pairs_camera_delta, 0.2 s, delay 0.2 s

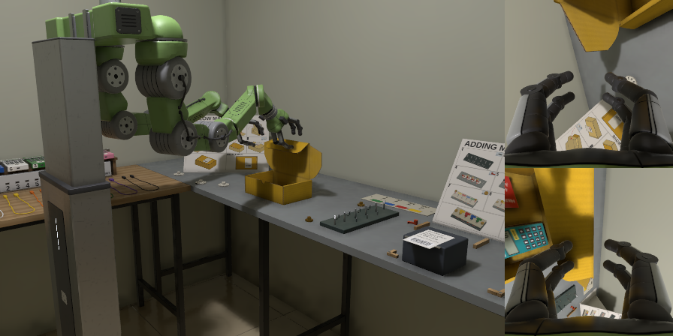R 156 -115 1799, 57 57 59, 53 -80 27, 46, tips 18 -31 147, 18 31 146, -18 31 146, -18 -33 147. L 16 -133 2016, 75 58 32, -62 79 2, 45, tips 18 31 147, 18 -31 147, -18 -31 146, -18 31 147. Base. Camera 510, -1 -98 -22

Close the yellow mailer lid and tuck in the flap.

R: position x=-14 y=-7 z=-15 rotation rx=+0.7 ry=+0.0 rz=-0.8 grip=+1 thumb thumb_x=+0 thumb_y=+0 thumb_z=+0 index index_x=+0 index_y=+0 index_z=+0 middle middle_x=+0 middle_y=+0 middle_z=+0 ring ring_x=+0 ring_y=-3 ring_z=+0 | L: position x=+0 y=+0 z=+0 grip=+1 thumb thumb_x=+0 thumb_y=+0 thumb_z=+0 index index_x=+0 index_y=-1 index_z=+0 middle middle_x=+0 middle_y=-1 middle_z=+0 ring ring_x=+0 ring_y=+0 ring_z=+0 | base forward=+0 left=+0 turn_left=+0.0
